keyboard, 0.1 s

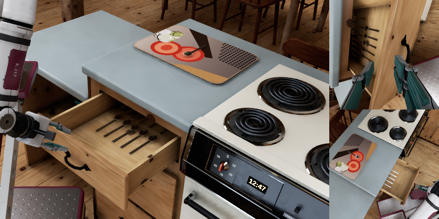R -251 818 976, 48 69 54, -29 71 -64, 39. Camera 977, 4 58 82, 100 -6 0

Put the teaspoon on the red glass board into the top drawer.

> d10 r16 w13 k2 q3 l2
